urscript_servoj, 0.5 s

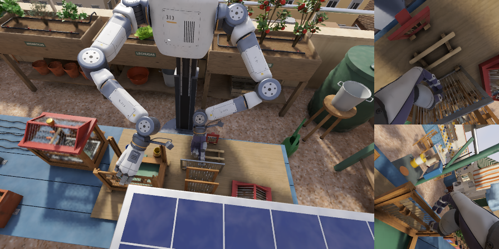R joints 79 14 -101 70 30 -75 67, 711 -115 222, 14 -43 -89, 99 -2 16, 26, tips 15 26 125, 24 68 126, 6 67 125, -10 40 66, -21 39 59. L joints 51 36 -97 100 10 -68 -82, 541 173 77, 95 14 -27, 27 3 96, 7, tips 15 -35 124, 23 -57 125, 7 -57 125, -10 -40 62, -21 -40 56. Torso joints 865. Base. Camera 939 132 923, -59 -6 -81, -14 99 3
servoj([1.3744, 0.2506, -1.7575, 1.2169, 0.5235, -1.3147, 1.1689]) # right
rq_move(185) # right
set_thumb([0.015, 0.026, 0.125]) # right
set_index([0.024, 0.068, 0.126]) # right
set_middle([0.006, 0.067, 0.125]) # right
set_ring([-0.010, 0.040, 0.066]) # right
set_little([-0.021, 0.039, 0.059]) # right
servoj([0.8829, 0.6343, -1.7004, 1.7448, 0.1785, -1.1883, -1.4354]) # left
rq_move(235) # left
set_thumb([0.015, -0.035, 0.124]) # left
set_index([0.023, -0.057, 0.125]) # left
set_middle([0.007, -0.057, 0.125]) # left
set_ring([-0.010, -0.040, 0.062]) # left
set_little([-0.021, -0.040, 0.056]) # left
set_torso([0.865])
set_base([0.000, 0.000, 0.0000])

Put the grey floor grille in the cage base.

servoj([1.3801, 0.2530, -1.7547, 1.2252, 0.5269, -1.3217, 1.1667]) # right
rq_move(183) # right
set_index([0.024, 0.068, 0.125]) # right
set_middle([0.006, 0.068, 0.125]) # right
servoj([0.9014, 0.6495, -1.6973, 1.7876, 0.1962, -1.2155, -1.4424]) # left
rq_move(255) # left
set_thumb([0.016, -0.049, 0.119]) # left
set_index([0.022, -0.049, 0.123]) # left
set_middle([0.006, -0.050, 0.122]) # left
set_ring([-0.010, -0.041, 0.057]) # left
set_little([-0.021, -0.041, 0.053]) # left
set_base([0.000, 0.000, -0.0002])
